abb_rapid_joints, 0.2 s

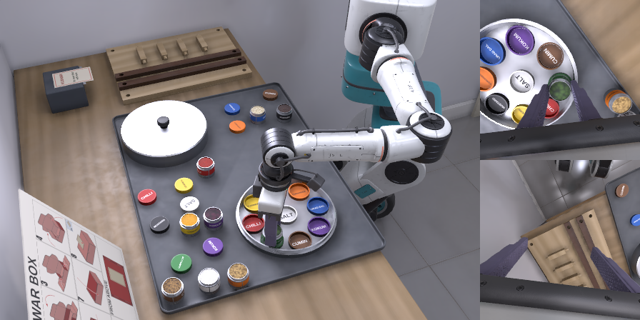R joints 124 17 -106 68 -58 98 -132, 514 -107 253, 0 0 -100, 0 100 0, 128. L joints 94 114 -91 95 89 -93 -18, 222 648 45, 0 0 -100, -2 100 0, 44. Torso joints 273. Base. Camera 100 1378 983, 19 -69 -69, -97 -25 -1
T_ROB_R: MoveAbsJ [124.0,17.4,-106.3,67.9,-58.2,97.6,-132.1], vmax, fine, tool0;
T_ROB_R: g_MoveTo 128.0;
T_ROB_L: MoveAbsJ [94.0,113.6,-91.1,94.9,88.7,-92.6,-17.8], vmax, fine, tool0;
T_ROB_L: g_MoveTo 44.3;
Set_torso [273.0];
Set_base [0.0,0.0,0.0];

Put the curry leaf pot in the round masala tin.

T_ROB_R: MoveAbsJ [123.9,17.3,-106.4,67.8,-58.2,97.6,-132.1], vmax, fine, tool0;
T_ROB_L: MoveAbsJ [93.8,113.6,-91.8,94.8,88.7,-91.7,-17.8], vmax, fine, tool0;
T_ROB_L: g_MoveTo 34.3;
Set_base [-0.1,0.0,0.0];
